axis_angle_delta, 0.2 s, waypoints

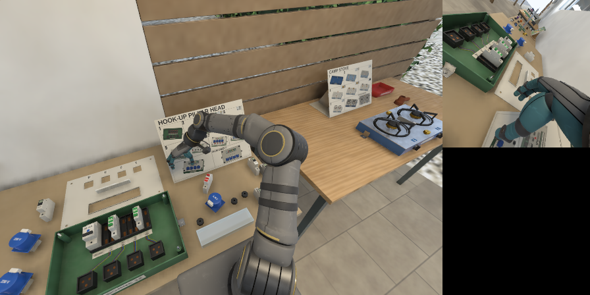R 522 57 154, 1 -1 -100, 22 98 -1, 64, tips 12 1 105, 18 78 106, 4 78 105. Base. Camera 14 124 731, 64 -30 -70, -43 -90 0

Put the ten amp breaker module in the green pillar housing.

position: -1.8 -3.6 -0.4; rotation: 0.01 0.02 1.00 21.5; gripper: 6.5; thumb: 0.0 0.0 0.0; index: 0.0 0.0 0.0; middle: 0.0 0.0 0.0
base: 0.0 0.0 0.0
